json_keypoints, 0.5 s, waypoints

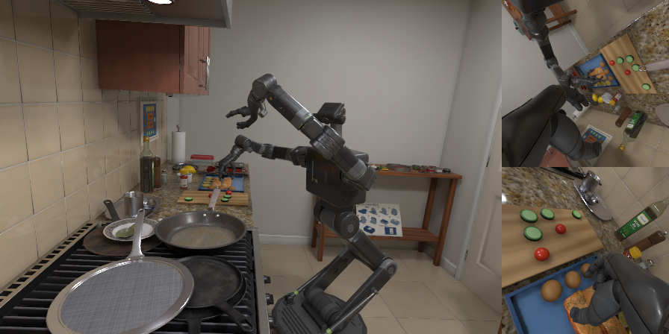R 458 -353 980, 0 -1 -100, 98 21 0, 40, tips 15 9 124, 15 84 126, 6 44 74, -10 40 66, -21 39 60. L 548 0 1325, 66 -63 -40, 74 46 49, 66, tips 15 -6 124, 24 -88 125, 6 -87 126, -10 -40 66, -22 -39 60. Base. Camera 959 1204 1417, -37 -90 -22, -93 37 6
{"right": {"points": [458.4, -352.3, 1100.2, 428.9, -359.3, 980.4, 487.3, -346.6, 980.1], "thumb": [14.9, 9.1, 124.4], "index": [14.9, 84.4, 125.9], "middle": [5.8, 43.5, 73.9], "ring": [-9.8, 40.1, 66.2], "little": [-21.0, 38.8, 59.7]}, "left": {"points": [468.3, 76.3, 1373.2, 579.6, 20.3, 1346.2, 516.0, -19.5, 1303.9], "thumb": [15.4, -6.3, 124.0], "index": [23.9, -87.5, 125.3], "middle": [6.3, -87.4, 125.5], "ring": [-9.9, -39.9, 65.9], "little": [-21.6, -38.9, 59.7]}, "base": [0.0, 0.0, 0.000]}

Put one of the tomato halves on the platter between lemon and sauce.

{"right": {"points": [482.0, -251.0, 1083.3, 453.5, -260.2, 963.3, 510.1, -241.3, 963.3], "thumb": [14.9, 8.9, 124.4], "index": [14.9, 84.6, 125.9], "middle": [5.7, 43.5, 74.1], "little": [-20.8, 38.7, 59.8]}, "left": {"points": [468.6, 76.9, 1372.7, 580.1, 21.0, 1345.8, 516.1, -19.0, 1303.2], "middle": [6.3, -87.6, 125.6], "little": [-21.4, -38.9, 59.7]}, "base": [-0.3, -0.1, 0.000]}
